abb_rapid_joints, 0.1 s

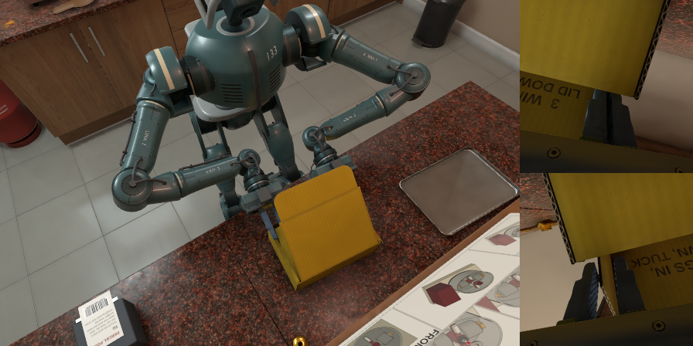R joints 82 34 -111 127 -7 -93 109, 501 -102 99, 98 -1 -22, 2 100 4, 18. L joints 85 34 -115 126 -7 -93 113, 505 112 95, 98 2 -21, -3 100 -4, 2. Torso joints 261. Base. Camera 778 -242 849, -52 19 -84, 41 91 -5
T_ROB_R: MoveAbsJ [82.0,34.1,-110.6,126.7,-6.9,-93.5,109.2], vmax, fine, tool0;
T_ROB_R: g_MoveTo 18.3;
T_ROB_L: MoveAbsJ [85.1,34.1,-115.1,126.1,-6.6,-93.3,113.1], vmax, fine, tool0;
T_ROB_L: g_MoveTo 2.4;
Set_torso [261.3];
Set_base [0.0,0.0,0.0];

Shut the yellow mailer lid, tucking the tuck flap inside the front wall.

T_ROB_R: MoveAbsJ [82.5,35.5,-108.5,132.4,-1.5,-95.5,106.5], vmax, fine, tool0;
T_ROB_R: g_MoveTo 22.3;
T_ROB_L: MoveAbsJ [85.1,34.5,-115.0,126.0,-5.9,-92.3,113.3], vmax, fine, tool0;
T_ROB_L: g_MoveTo 0.0;
Set_base [0.0,-0.1,0.0];
